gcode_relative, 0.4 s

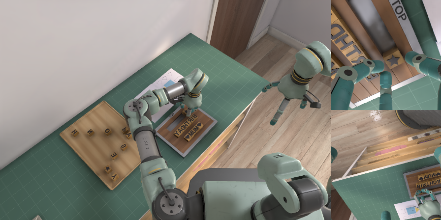R 423 -181 306, 0 0 -100, 0 100 0, 142, tips 0 -82 147, 71 41 147, -71 41 147. L 559 121 46, 1 4 -100, 67 74 4, 26, tips 0 40 147, 10 -6 146, -10 -6 146. Base. Camera -81 235 1046, 54 0 -84, 1 -100 1

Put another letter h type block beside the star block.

T1 G91 G1 X0.0 Y-0.4 Z-0.1
T2 G91 G1 X-8.1 Y42.4 Z18.7 A0.1 B0.0 C7.7 S25.9
